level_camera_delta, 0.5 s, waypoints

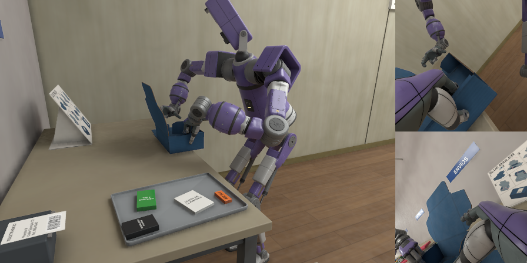R -158 327 1432, 40 18 -90, -83 -35 -44, 96, tips 16 -12 123, 24 106 124, 6 107 126, -10 40 66. L -39 382 1132, -23 97 8, 20 12 -97, 4, tips 17 -39 122, 23 -59 125, 7 -56 124, -10 -43 56. Base. Camera 1230, 0 29 96, 100 1 0

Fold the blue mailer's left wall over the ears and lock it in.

R511535549504509542471t500516501i500480501m500478500r500500501 L498480501499495493506t500503500i500497500m500497500r500500501 B500500500
